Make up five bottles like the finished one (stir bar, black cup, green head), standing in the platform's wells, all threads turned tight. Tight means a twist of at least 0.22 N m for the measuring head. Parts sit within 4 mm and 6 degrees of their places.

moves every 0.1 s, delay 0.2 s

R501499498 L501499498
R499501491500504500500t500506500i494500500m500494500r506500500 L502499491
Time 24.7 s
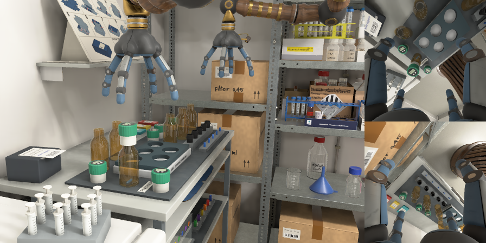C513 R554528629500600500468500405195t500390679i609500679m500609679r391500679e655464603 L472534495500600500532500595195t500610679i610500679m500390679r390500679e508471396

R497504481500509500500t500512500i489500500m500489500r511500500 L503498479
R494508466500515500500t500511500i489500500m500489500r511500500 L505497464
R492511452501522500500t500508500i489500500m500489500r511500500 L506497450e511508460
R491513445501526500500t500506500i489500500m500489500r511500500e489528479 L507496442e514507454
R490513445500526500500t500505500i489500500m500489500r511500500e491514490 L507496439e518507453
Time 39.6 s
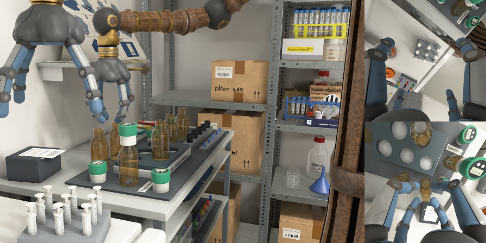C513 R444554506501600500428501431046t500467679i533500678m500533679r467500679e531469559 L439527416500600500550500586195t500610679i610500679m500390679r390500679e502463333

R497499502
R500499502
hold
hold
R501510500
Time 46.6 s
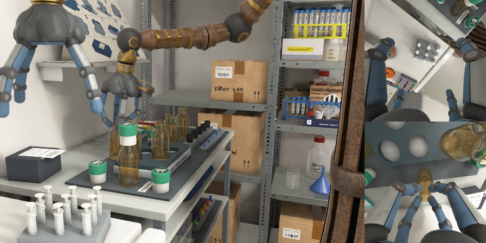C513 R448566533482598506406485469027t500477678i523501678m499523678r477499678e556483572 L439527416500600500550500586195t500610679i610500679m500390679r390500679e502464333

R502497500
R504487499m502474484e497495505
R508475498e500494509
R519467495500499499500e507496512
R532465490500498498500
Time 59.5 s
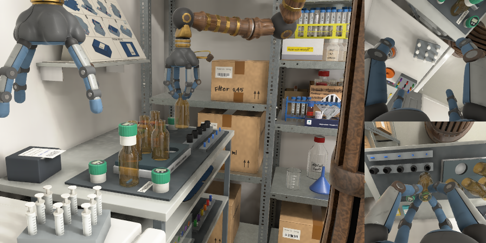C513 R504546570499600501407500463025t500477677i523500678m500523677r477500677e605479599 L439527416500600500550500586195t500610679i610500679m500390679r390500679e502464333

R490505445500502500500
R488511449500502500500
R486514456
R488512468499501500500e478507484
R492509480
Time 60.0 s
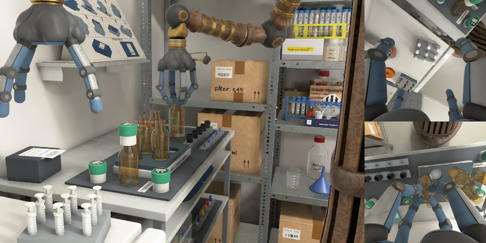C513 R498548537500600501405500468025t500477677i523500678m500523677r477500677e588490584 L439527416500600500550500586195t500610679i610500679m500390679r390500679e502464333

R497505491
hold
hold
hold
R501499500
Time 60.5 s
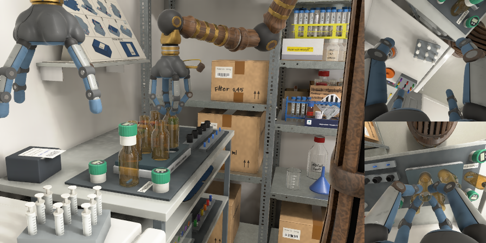C513 R494552529500600500405500469025t500477677i523500678m500523677r477500677e584491581 L439527416500600500550500586195t500610679i610500679m500390679r390500679e502464333

hold
hold
hold
R502505501
R501511501t500513493i481500490m500481490r519499490
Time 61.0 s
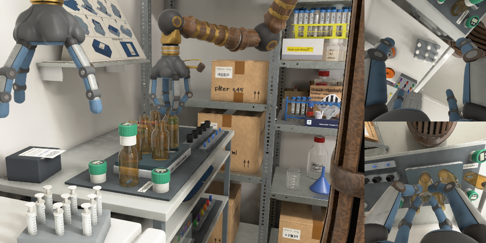C513 R494552529500600500405500469025t500477677i523500678m500523677r477500677e584491581 L439527416500600500550500586195t500610679i610500679m500390679r390500679e502464333

R501513501t500505498i493500497m500493497r507500497
R502512501t500499500i501500500m500501500r499500500
R502508500t500499500r499500500
R501504500t500498499i501500499m500501499r499500499
Rt500498499i502500499m500502499r498500499
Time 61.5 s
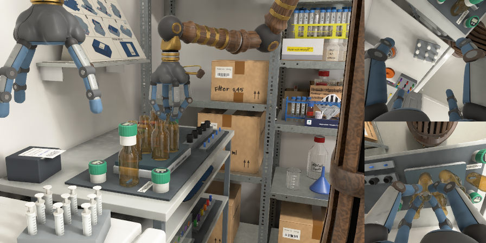C513 R494558529500600500405500469029t500475678i525500678m500524678r476500678e586492580 L439527416500600500550500586195t500610679i610500679m500390679r390500679e502464333

Rt500498500i502500500m500503500r497500500
R502500500i502500500
Rm500501500r499500500
R502498501m500501500r499500500
R502489501t500499501i502500501m500502501r498500501
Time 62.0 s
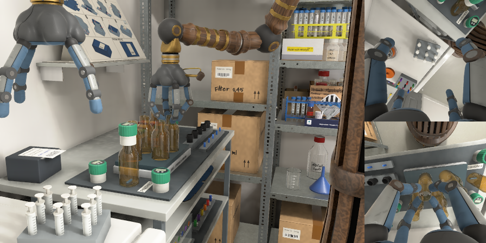C513 R494559529500600500405500469034t500473678i527499678m500527678r473500677e586492580 L439527416500600500550500586195t500610679i610500679m500390679r390500679e502464333

R503479502t500501501i500501501m500500501r500500501
R508476508t500503501i497501501m500497501r502500501
R515478517500499500500t500505500r503500500
R523489527500498500500t500505500i495500500m500495500r504500500e522491519
R528501535500498500500i495500500m500495500r504500500
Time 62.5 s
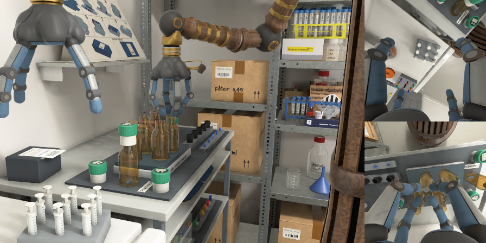C513 R495552531500600500405500469034t500474679i528500679m500527679r472500678e586491582 L439527416500600500550500586195t500610679i610500679m500390679r390500679e502464333

R531512540r504500500
R532519543500499499500t500503499i496500498m500496498r503500499
R533523542500498499500t500501500i499500500m500499500r502500500
R532526541500498500500
R531530539
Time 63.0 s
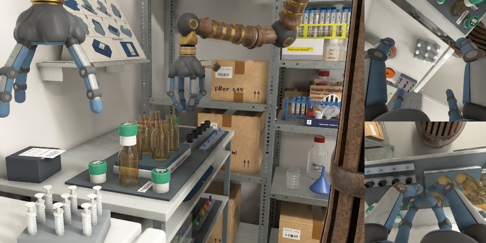C513 R511555552500600500406500465021t500480678i520500678m500520678r478500678e610485593 L439527416500600500550500586195t500610679i610500679m500390679r390500679e502464333

R531533538500499499500t500499500
R529533534500498499500
R526532530
R520526523
R513517514
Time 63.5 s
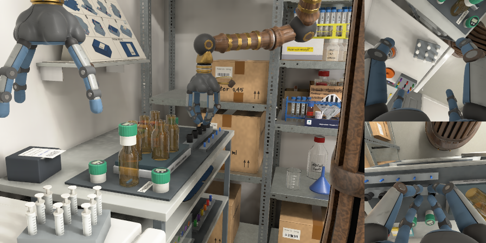C513 R527573572500600500407500462023t500479679i521500679m500521679r479500679e628481596 L439527416500600500550500586195t500610679i610500679m500390679r390500679e502464333

R506508506
R503503502
hold
hold
hold
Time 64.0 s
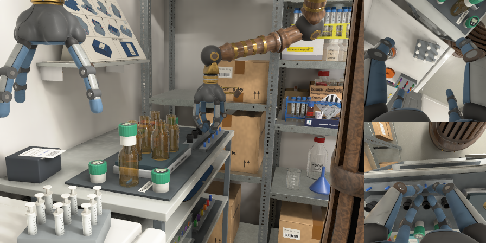C513 R532580578500600500407500462023t500479679i521500679m500521679r479500679e631480596 L439527416500600500550500586195t500610679i610500679m500390679r390500679e502464333

hold
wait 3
R500510499
R500520499t500503500i497500500m500497500r502500500
R501523499t500505500i495500500m500495500r504500500
R501519500t500505500i494500500m500495500r504500500
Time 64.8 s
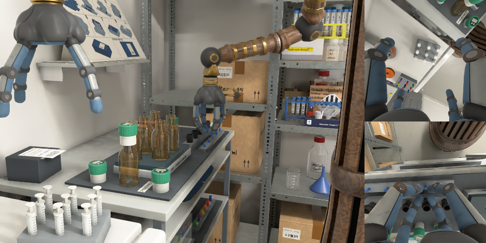C513 R532584577500600500407500463022t500479679i521500679m500521679r479500679e629482595 L439527416500600500550500586195t500610679i610500679m500390679r390500679e502464333

R501511500t500505500i494500500m500494500r505500500
Rt500505500i494500500m500494500r505500500
Rt500505500i494500499m500494499r505500500
Rt500505500i494500499m500494499r505500500
Rt500501500i493500499m500498499r505500500
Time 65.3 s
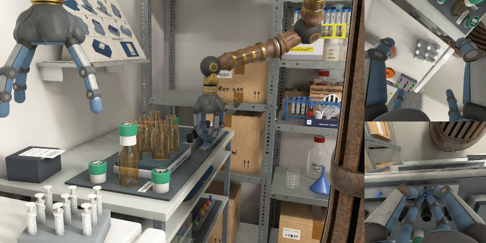C513 R532590577500600500407500463006t500487679i513500680m500513680r486500679e628483593 L439527416500600500550500586195t500610679i610500679m500390679r390500679e502464333

Rt500502499i498500499m500498499r502500499
R501498500t500505497i493500496m500492496r507500496
R500489499t500510494i487500491m500486492r512500492
R498478496t500512493i483500489m500483490r516500490
R493470487500500501500t500511494r515500491
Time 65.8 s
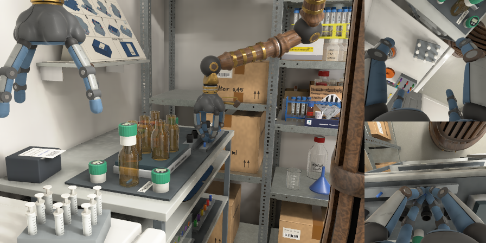C513 R531587577500600500407500463003t500489679i511500679m500511679r488500679e629483594 L439527416500600500550500586195t500610679i610500679m500390679r390500679e502464333

R487466476501500501500
R482463467501500502500i485499491
R479462462501500502500
R477463458501500502500
R476466456501500502500
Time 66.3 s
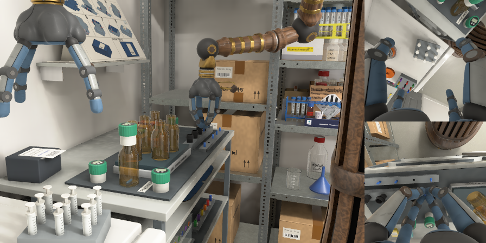C513 R523569564497600501407498463002t500489679i510500679m500511679r488500679e624483594 L439527416500600500550500586195t500610679i610500679m500390679r390500679e502464333

R476468455501501503500
R476471453501501504500
R475473452501500504500
R474476451502500504500
R473480450502501506500
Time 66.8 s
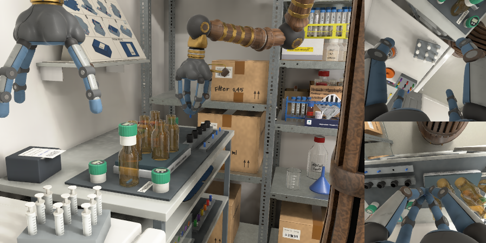C513 R509552539492600503407493463002t500489679i510500679m500511679r488500679e606490587 L439527416500600500550500586195t500610679i610500679m500390679r390500679e502464333

R472484450502501507500
R471492454503502509500
R471500458504502511500
R477504469504501511500
R484505481502501509500
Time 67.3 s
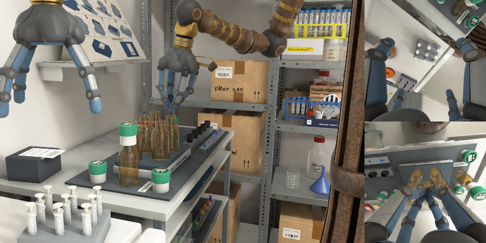C513 R493545513479597509408484465002t500489679i510500679m500511679r488500679e587498572 L439527416500600500550500586195t500610679i610500679m500390679r390500679e502464333

R493504492501500505500
R499501499
R501500501500500501500
R501500501
hold
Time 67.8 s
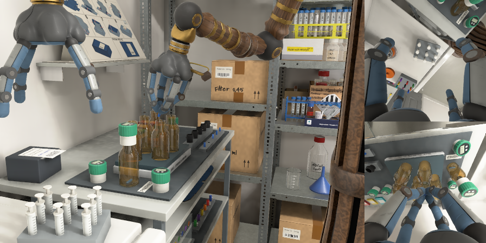C513 R488547508472595512409477465002t500489679i510500679m500511679r488500679e584499568 L439527416500600500550500586195t500610679i610500679m500390679r390500679e502464333

hold
hold
hold
hold
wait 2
R502499501
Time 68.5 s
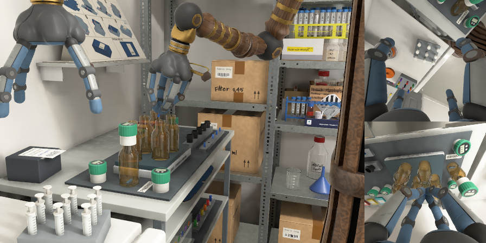C513 R488547508472595512409477465002t500489679i510500679m500511679r488500679e584499568 L439527416500600500550500586195t500610679i610500679m500390679r390500679e502464333

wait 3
R502507501t500505497i492500496m500492496r507500496
R502513501t500501500i499500500m500499500r501500500
R502511501t500499500i501500500m500501500r499500500
R502506501t500498500i501500500m500501500r499500500
Rt500498499i502500499m500502499r498500499
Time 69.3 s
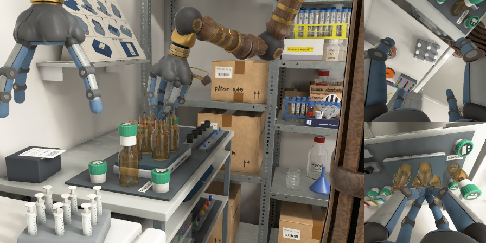C513 R488550508472595512409477465004t500488680i512500680m500512680r487500679e585499568 L439527416500600500550500586195t500610679i610500679m500390679r390500679e502464333

Rt500497499i502500499m500503499r497500499
Rt500495500i507500499m500506499r494500500
Rt500496500i505500500m500505500r496500500
Rm500503500
Rt500498500i503500500m500503500r498500500
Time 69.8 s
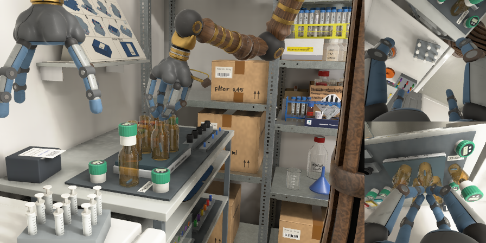C513 R488552508472595512409477465015t500482679i517500678m500517679r482500679e586499568 L439527416500600500550500586195t500610679i610500679m500390679r390500679e502464333

R504495503t500497500i504500500m500503500r497500500
R507491507500499499500
R514493516499499497500
R522497527498499495500
R530500537498498494500
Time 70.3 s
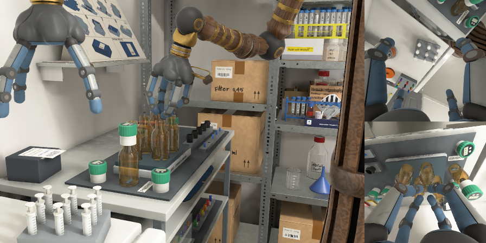C513 R491549512473596511409479465022t500479679i521500679m500521679r479500678e588498571 L439527416500600500550500586195t500610679i610500679m500390679r390500679e502464333

R534502544498497493500
R535507547497497492500
R534511546497497492500
R531520543498498493500
R528529540498498493500
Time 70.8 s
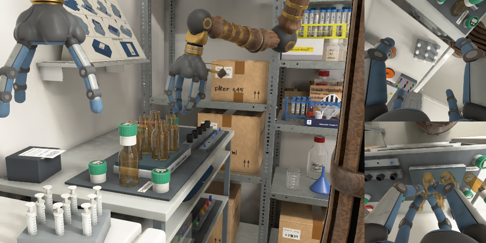C513 R506551532483598506409487461022t500479679i522500679m500521679r479500678e602492584 L439527416500600500550500586195t500610679i610500679m500390679r390500679e502464333

R526536538498498493500
R524538536498498494500
R522537534498498495500
R521533532498498495500
R517525525498499496500
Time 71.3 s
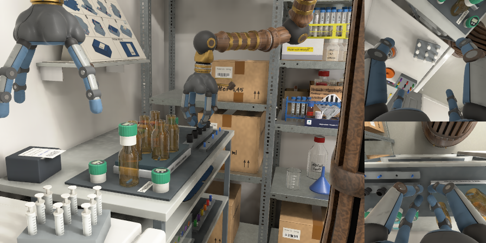C513 R520569552495600502409496458022t500479679i522500679m500521679r479500678e617484594 L439527416500600500550500586195t500610679i610500679m500390679r390500679e502464333

R511516516499499498500
R506508508
hold
R502500500
hold
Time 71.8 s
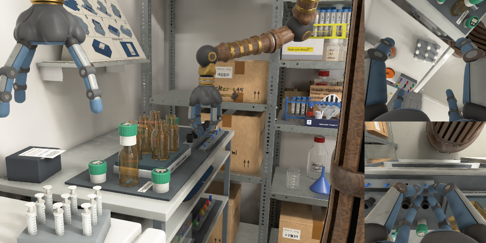C513 R526580562499600500410499456022t500479679i522500679m500521679r479500678e621481597 L439527416500600500550500586195t500610679i610500679m500390679r390500679e502464333

hold
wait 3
R500500499
hold
hold
R502499500
